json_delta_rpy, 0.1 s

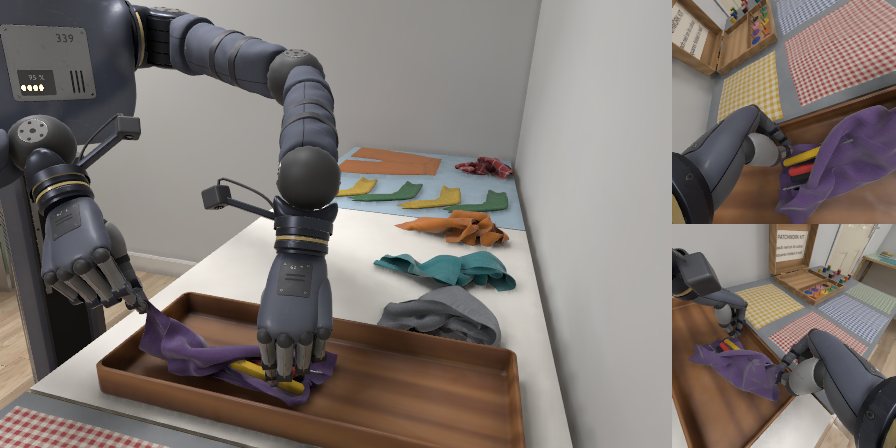R 529 -43 110, 23 41 -88, 88 -47 1, 0, tips 15 41 123, 17 53 124, 7 45 63, -10 42 56, -22 42 51. L 670 52 51, -15 5 -99, -72 68 14, 0, tips 15 -42 125, 16 -53 126, 7 -43 72, -10 -40 64, -21 -39 58. Base. Camera 1056 -220 401, -69 64 -34, 67 74 4

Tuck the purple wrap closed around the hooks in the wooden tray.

{"left": {"position": {"x": -1.1, "y": -0.3, "z": 1.4}, "rotation": {"roll": -0.6, "pitch": 0.0, "yaw": 0.3}, "little": {"little_x": -0.1, "little_y": -0.5, "little_z": -1.2}}}
